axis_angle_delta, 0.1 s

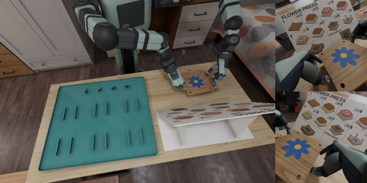R 505 130 67, 7 47 -88, 98 -19 -2, 30, tips 12 10 104, 13 69 105, 5 37 62, -9 34 55. L 531 280 69, -8 -45 -89, -99 17 0, 29, tips 10 -11 104, 11 -70 105, 5 -36 61, -9 -34 54. Base. Camera 765 -211 619, -49 17 -85, 38 92 -4

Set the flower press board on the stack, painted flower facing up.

right position: 0.2 4.9 0.0; rotation: 0.37 -0.08 -0.92 1.6; gripper: 2.7; thumb: 0.6 0.3 0.0; index: 0.0 -0.1 0.1; middle: 0.0 0.0 0.0; ring: 0.0 0.0 0.0
left position: 0.5 4.1 0.0; rotation: -0.04 0.03 -1.00 2.0; gripper: 2.8; thumb: 0.2 0.0 0.0; index: 0.2 0.2 0.0; middle: 0.0 0.0 0.0; ring: 0.0 0.0 0.1
base: 0.0 0.0 0.0
